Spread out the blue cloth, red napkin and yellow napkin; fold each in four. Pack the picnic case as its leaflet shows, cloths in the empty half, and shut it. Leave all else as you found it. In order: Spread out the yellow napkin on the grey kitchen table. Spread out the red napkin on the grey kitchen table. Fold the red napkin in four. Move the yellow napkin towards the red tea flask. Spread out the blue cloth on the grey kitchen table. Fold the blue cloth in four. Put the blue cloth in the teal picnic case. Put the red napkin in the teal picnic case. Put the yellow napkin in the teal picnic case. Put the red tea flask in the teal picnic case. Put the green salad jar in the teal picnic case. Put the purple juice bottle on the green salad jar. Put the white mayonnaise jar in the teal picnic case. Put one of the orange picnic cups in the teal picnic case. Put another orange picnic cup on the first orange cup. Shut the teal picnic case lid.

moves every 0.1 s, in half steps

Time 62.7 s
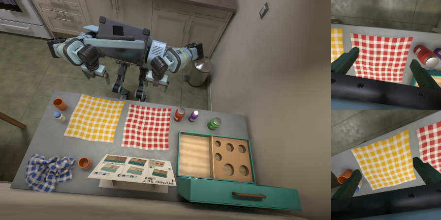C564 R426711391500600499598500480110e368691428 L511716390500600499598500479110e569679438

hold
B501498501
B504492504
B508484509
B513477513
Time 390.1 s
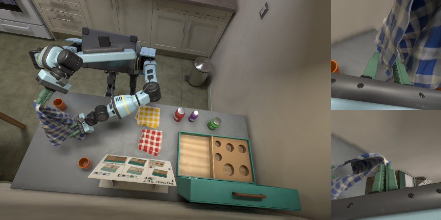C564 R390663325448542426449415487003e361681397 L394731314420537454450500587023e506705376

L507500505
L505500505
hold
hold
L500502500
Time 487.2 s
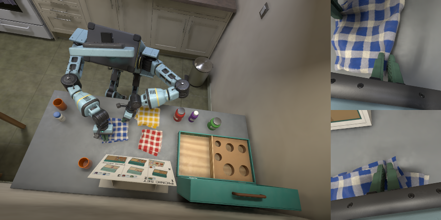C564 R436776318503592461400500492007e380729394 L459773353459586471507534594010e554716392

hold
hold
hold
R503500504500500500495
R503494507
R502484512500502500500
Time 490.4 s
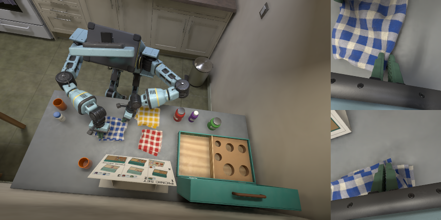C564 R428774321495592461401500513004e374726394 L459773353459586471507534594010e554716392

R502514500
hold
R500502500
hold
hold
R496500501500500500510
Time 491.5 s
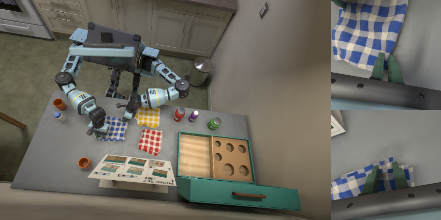C564 R426776322495592461401500514028e372727394 L459774353459586471507534594010e554716392

R492500500
R492500501500500500507
R490500502
R492500501
R492500501
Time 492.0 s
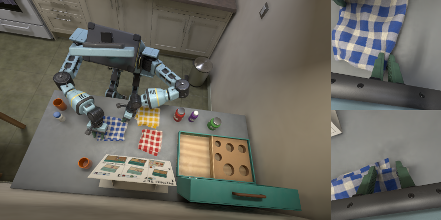C564 R424775322495592461401500514042e370726395 L459773353459586471507534594010e554716392

R492500501
hold
hold
hold
L500500500500500500510
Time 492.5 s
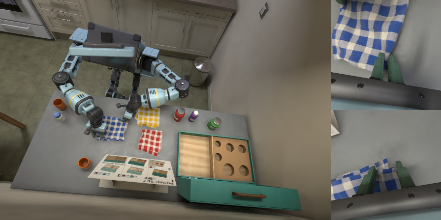C564 R423775322495592461401500514042e369726395 L459773353459586471507534594010e554716392

R500494500 L500500502500500500508
R500488500 L499500504502500500507
R500478500 L500500508506500499500
R500470500 L500498510512500500506
R498468502500498500500 L503494514516500499500
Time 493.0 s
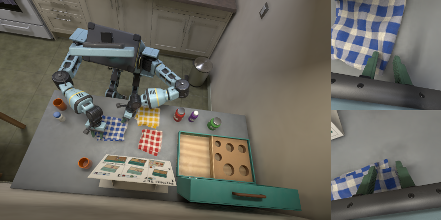C564 R423771322494592461401500514042e369724395 L459773355459588475507530595032e554715392

R499472504500496500500 L501490518518500499504
R496476509500492500500 L500484520518500499500
R494478511502488502500 L501476518518500499504
R492480514502486502500 L502464512516500499500
R492480514502486502503 L501456506514500499504
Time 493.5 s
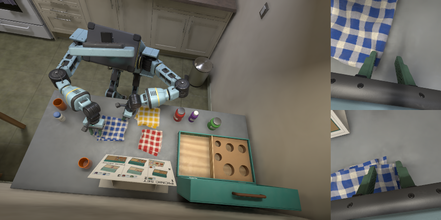C564 R422765324497592462400499505042e365721396 L459768360460591490507514599040e553714392

R493482516502486502500 L500458498514500499500
R492482514500488502500 L499464492514500499500
R494486509500490500500 L498476490512500500500
R497492507502494500500 L499484492510500498500
R499496504502496500500 L499494496506500499500
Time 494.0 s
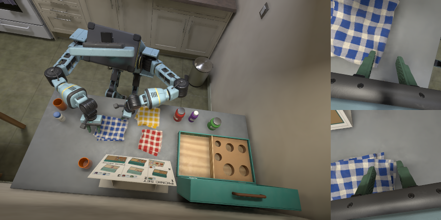C564 R420761328500593462400498495045e361719397 L459759358461592500507502600044e550711391

L500498498
R500500500
hold
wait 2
R500500502500498500500 L500502498
R499500504500494500500
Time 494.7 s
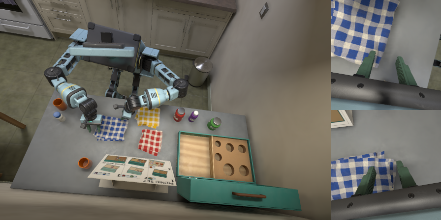C564 R420760328501593463400498493045e360719397 L459759358461592501507502600044e550711390

R498500511500486500500 L499502496
R499498514500480500500 L499504494
R498498521500474502500 L499504494500502500500
R499498525500468502500 L499506492500502500503
R497498525500466500500 L499506492500502500500
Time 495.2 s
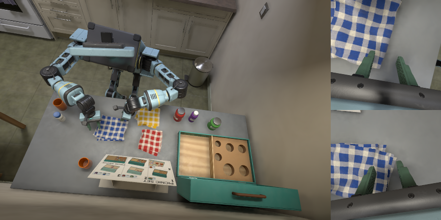C564 R420760333508593464404497471045e354720398 L459761356461592502508502600047e549712390

R497498525502466500500 L499506492500502500500
R497498527502466500500 L500504490500502500500
R497498527502466502500 L500504490502502500500
R497498527500466502500 L499506492
R499500527500466500500 L499506492500502500500
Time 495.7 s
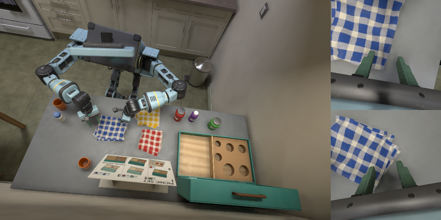C564 R419759340518593468418496442045e347721400 L458762354461592503510501599047e548713388

R504504524502466500500 L499506492
R508506521502466500500 L498506490500502500500
R514506520502466498500 L498506490
R516510517502466498500e496508501 L499504492500502500500
R519512517502466498500 L499504492500502500500
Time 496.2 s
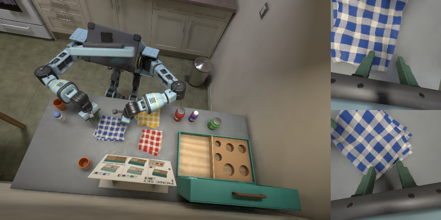C564 R422761346528593477441498420045e344724401 L458763351461592504512501599047e547714387

R523514514500466498503 L500506492500502500500
R523514514500466498500 L498508490500502500500
R523514516502466498500 L498506490500502500500
R523514516502466498500 L499504492502502500500
R521512514501468496500 L499504492
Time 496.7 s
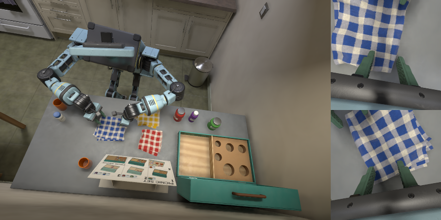C564 R428765350536593487469499405048e346728400 L458765349461592506514500599047e545715386

R519510513502472498500 L499504492500502500500
R514510512500476498500 L499504494
R511506506500484498500 L499504496500502500500
R507504505500490500500
hold
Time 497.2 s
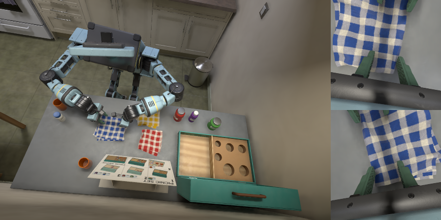C564 R431767352538592494485500401048e348731399 L457766348461592506515500599047e544715385

hold
hold
R498510500 L502510500
R500522500 L502522500
R500532500 L500530500
R500534500 L500532502
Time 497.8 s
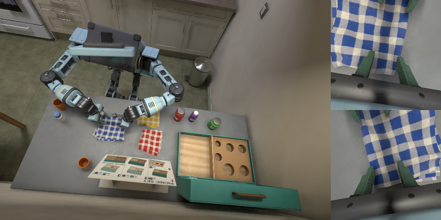C564 R431771352538592494485500401048e348733399 L457769348461592506515500599047e544717385

R498530500 L500532502e500508498
R500524502 L500526502e498502498
R500514500 L500514502
hold
R500500500 L500500500
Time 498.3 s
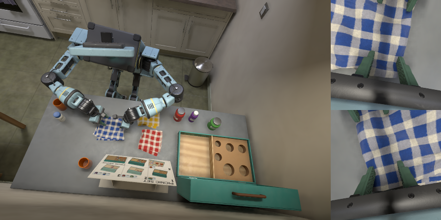C564 R431776352538592494485500401048e347736399 L457775348461592506515500599047e545718385

hold
hold
R500504500 L500504500
R500506500 L500506500
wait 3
R500504500 L500504500
R500506500 L500506500
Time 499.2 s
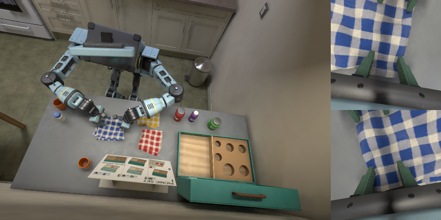C564 R431776352538592494485499401048e347736399 L457775348461592506515500599047e545718384

hold
hold
R500506498502500500495 L499504496500500500496
R499506496502500500490 L499504494500500500490
R499506494 L499504494
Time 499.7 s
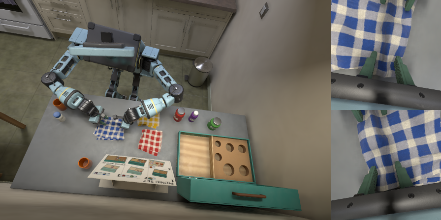C564 R431776352539592494485500401038e347736399 L457776348461592505515501599038e544718384

R499506494500500500495 L501504494502500500495
R499506492 L500504492
R499506492500500500495 L499504494500500500495
R500506492 L499504494
R501506494500500502494 L499504494500500498495
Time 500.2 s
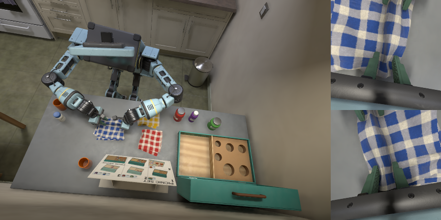C564 R431776350539592494485500401024e348737399 L457775346461592505515501599024e544719384

R499506492 L499504492
R499506492500500500495 L499504492500500500495
L499506492
R499506494500500500494 L499506492502500500494
R499506492 L499504494
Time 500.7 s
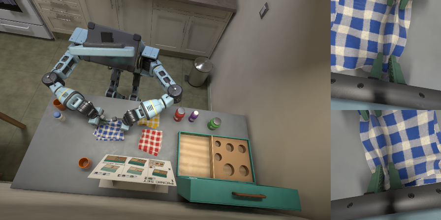C564 R431776349539592493485499401014e349736399 L457775345461592506515500599014e543719383

R498506490502500502493 L499506492500500500493
R496506491502500502493 L499506492498500500493
R497506493500500500500 L500506492
R499506492 L500506492
R499506492 L500506492
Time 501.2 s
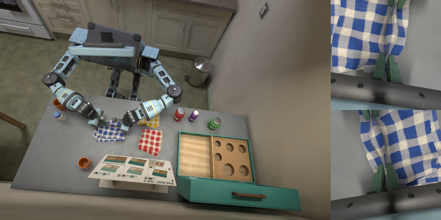C564 R431776347539592494485500401007e350737399 L456775343461592506515500599006e542719383

hold
hold
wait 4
R497494496498500502500 L499496496
R497484494 L499484492498500498500
R499470492496500501500 L498470490494500501490
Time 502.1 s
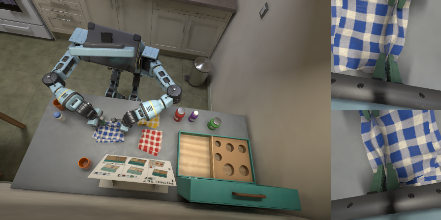C564 R430774346538592493485499401007e350735398 L456773342461592505515501599006e541719382

R499460494494500501500 L499460492494500501500
R499458494494500501500 L501458494494500501500
R499462494494500501500 L500460492494500501500
R499466492 L499466494
R499472494496500501500 L499472496496500499500
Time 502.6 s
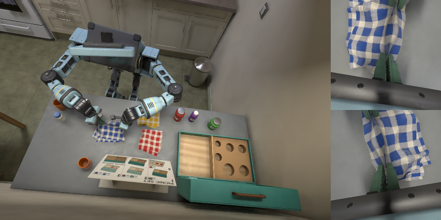C564 R430764344538592489485494401007e350730398 L456763340460592500515506599004e542715384

R500484498
L500496498
hold
hold
hold
R500508502 L500506502
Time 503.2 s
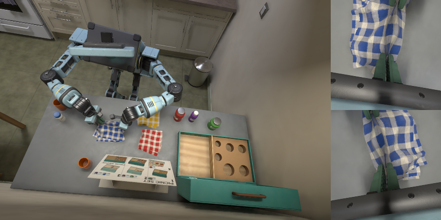C564 R430763344538592488485493401007e350729398 L456762340461592499515507599004e542714384

R501516504502500500500 L501516506502500500500e502500502
R501524506504500499500 L501524508504500499500e502506500
R501528508504500499500 L501528508504500499500e502506500
R502532510504500499500 L502530510504500499500
R500532510504500499500 L502532510504500499500
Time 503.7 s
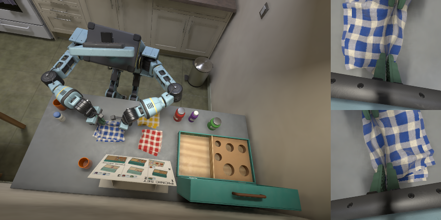C564 R430769346538592490485496401007e350732398 L456768342461592502515504599004e542715383

R500532508504500499500 L501532508506500499500
R501532506504500499500 L501530506
R500526502504500499500 L502526502504500499500
R500518500504500499500 L502520500
R500512500
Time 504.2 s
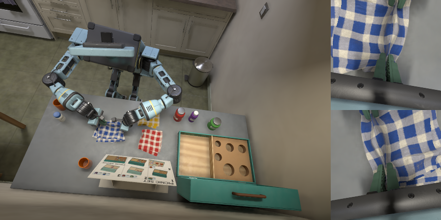C564 R431776347539592494485500401007e349737399 L457775343461592505515501599004e542719383

L500504500
R498504498500500502500 L500504500502500500500
hold
hold
R500504502500500500507 L500504502500500500510
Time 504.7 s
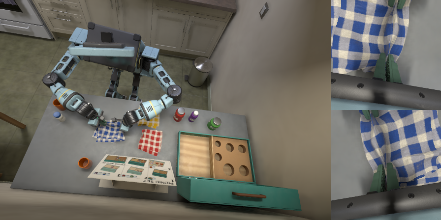C564 R430776347539592494485500401007e350737399 L456775343461592506515500599004e542719383

R501504504500500500513 L501504506500500500516
R501504506 L503502506
R499504506500500502506 L501502506500500500506
R500504508 L501502508
R501504508500500500506 L501502508500500500506
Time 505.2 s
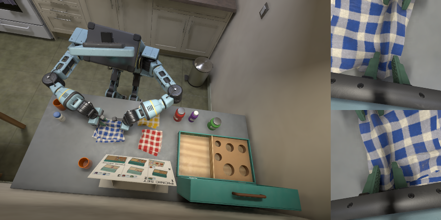C564 R431776349539592494485499401026e349737399 L457775345461592506515500599026e543719383

R501504508 L501502506
R501504506502500500506e496494501 L499502506500500500506
R501504508 L500502508
R501504506500500502506 L501502508502500500506
R501502508 L501500508
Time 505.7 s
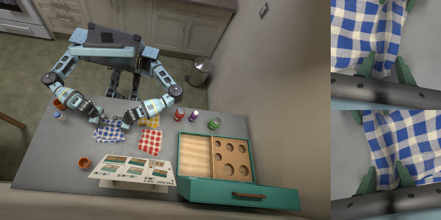C564 R431776351539592494485499401043e348736399 L457776347461592505515500599044e544719384

R501502508500500500504 L501502506500500500504
R501502508 L501502506
R501502508 L501502508
R501504508 L501502508
R501504506502500500500 L501500506
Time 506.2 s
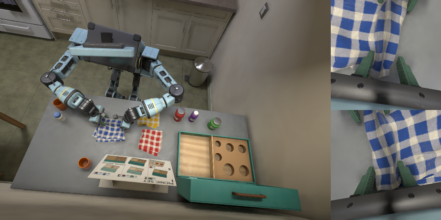C564 R431776352539592493485499401048e347736399 L458776348461592505515501599049e545719385

R501502504 L499500504
hold
hold
L500502500
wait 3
R500496502 L500494500
R500486502 L500484500
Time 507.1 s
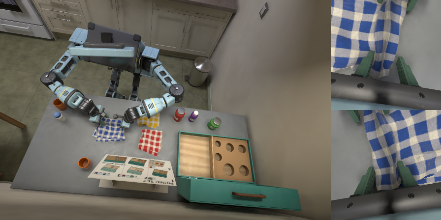C564 R431776353539592494485500401047e347736399 L458775349461592505515500599048e545719385

R501478504 L500476502
R501472506 L501474504e499480504
R502476512 L500476510e503484506
R501482516 L501480518e505488507
R503486516 L504486520e510494508
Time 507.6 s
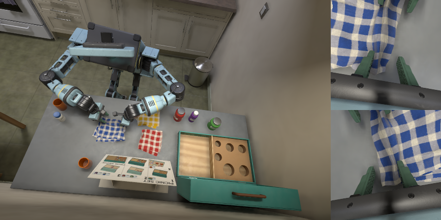C564 R432770355539592494485500401047e346733400 L458769351461592505515500599048e546716386

R503488516 L503490516
R502492510 L501494508
hold
hold
hold
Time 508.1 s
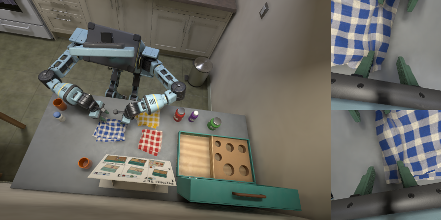C564 R432769358539592494485500401047e345732400 L458768353461592505515500599048e547715387

R499508492498502500506 L499508492498502500505
R497516484494504501508 L497516482496504499508
R497526482494504501500 L496524480496504499500
R497528486 L497528484496504501500
R498528490498502500500 L498530490
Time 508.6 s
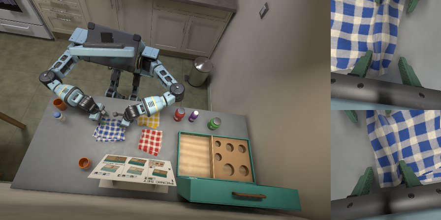C564 R431774354538592490483497402055e345734400 L457773350461592504518504598056e546717386

R499526496 L499526494
R500516498 L500516498
hold
hold
R500504500 L500504498
R500506500 L500506498
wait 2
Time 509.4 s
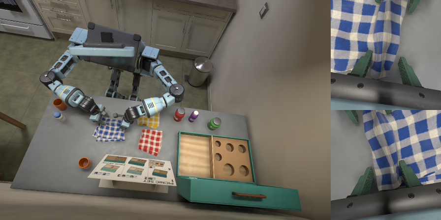C564 R431777354538592489482496402055e345736400 L457776349461592503518504598056e546719385

R500506498502500500495 L500504498502500500495
R499506496502500500490 L499504496502500500490
R499506494 L499504494
R499506496502500502495 L499504494500500500495
R499506494 L499506494
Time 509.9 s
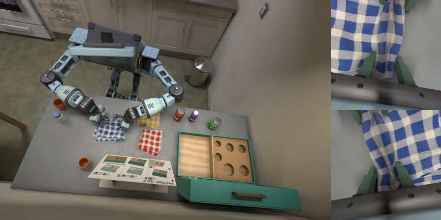C564 R431777353538592489482496402041e346736400 L457776348461592503518504598041e545719385

R499506494502500500495 L499506494502500500495
R499506492 L499504492
R499506494502500500495 L499506494502500500495
R499506494 L499506494
R499506494500500502495 L499506494500500498495
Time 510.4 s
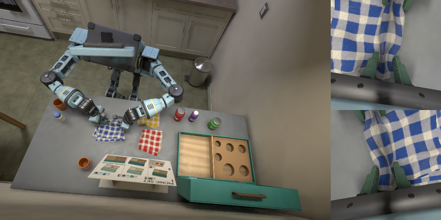C564 R431776351538592489482496402027e346736400 L457776346460592503518504598026e544720384

R499508492 L499506494
R499508492502500500494 L501506494502500500495
R497506493502500500500 L501506494
R497508494502500502495 L501506494502500500495
R499508492 L499506494
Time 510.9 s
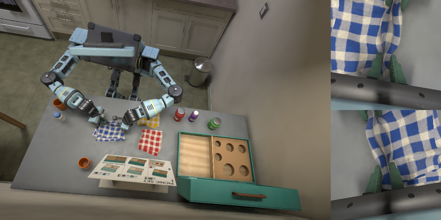C564 R431776350538592490482496402017e347736399 L456776345460592504518504598017e543720383

R499508492500500500491 L499506494500500498491
R497508493500500500491 L500506492500500498492
R497508493500500502494 L500506492500500500495
R497508493500500502494 L500506492500500500495
R497508493500500502495 L502506491
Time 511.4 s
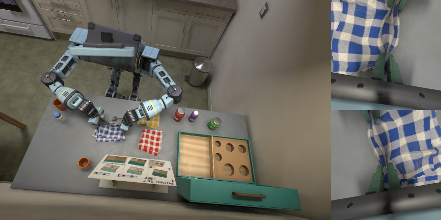C564 R431776348538592489482496402008e348736399 L456776343460592503518504598007e543720383

R497508493500500502495
R497508494 L503506495
L501506496
R495508497
hold
hold
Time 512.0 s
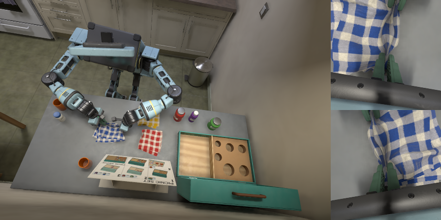C564 R431776347538592489483496402008e348736399 L456776343460592503518504598007e542720383

R497496496 L504496497
R497484496 L504484497e500486502
R497470496498500500500 L501470496498500498500e499480504
R498460498 L500460498e499478504
R498460498498500500500 L500458498498500500500
